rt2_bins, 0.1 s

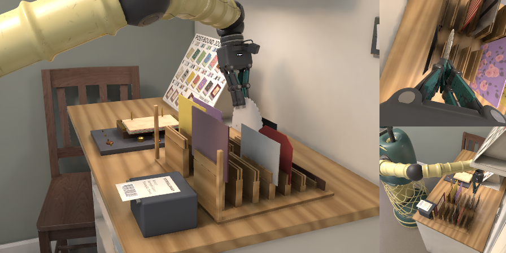R 845 116 158, 9 -32 -94, -97 -26 0, 1. Base. Camera 505 -993 463, 17 93 -31, 98 -18 0

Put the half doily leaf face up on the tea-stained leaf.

0 120 133 132 138 129 139 254 128 128 128
